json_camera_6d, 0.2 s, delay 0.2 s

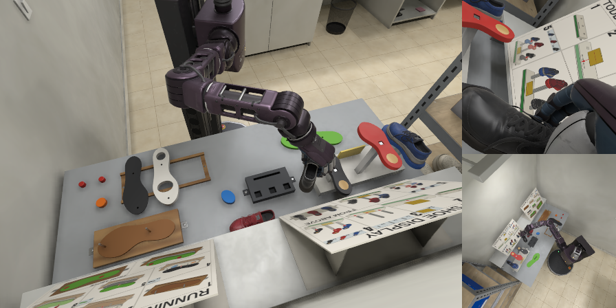R 218 25 634, 5 55 83, 93 28 -25, 28, tips 13 17 105, 18 58 105, 4 57 105, -10 56 102, -23 55 92. Base. Camera 1640, -4 -54 -84
{"arm": {"position": [0.218, 0.025, 0.634], "rotation": [0.371, -0.783, 0.499, 0.927, 0.282, -0.246], "gripper": 0.028, "thumb": [0.013, 0.017, 0.105], "index": [0.018, 0.058, 0.105], "middle": [0.004, 0.057, 0.105], "ring": [-0.010, 0.056, 0.102], "little": [-0.023, 0.055, 0.092]}, "base": [0.000, 0.000, 0.000]}

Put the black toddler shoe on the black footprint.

{"arm": {"position": [0.278, 0.017, 0.680], "rotation": [0.069, -0.838, 0.542, 0.996, 0.025, -0.088], "gripper": 0.013, "thumb": [0.013, 0.026, 0.103], "index": [0.018, 0.054, 0.104], "middle": [0.004, 0.054, 0.104], "ring": [-0.010, 0.055, 0.102], "little": [-0.023, 0.054, 0.092]}, "base": [0.000, 0.000, 0.000]}
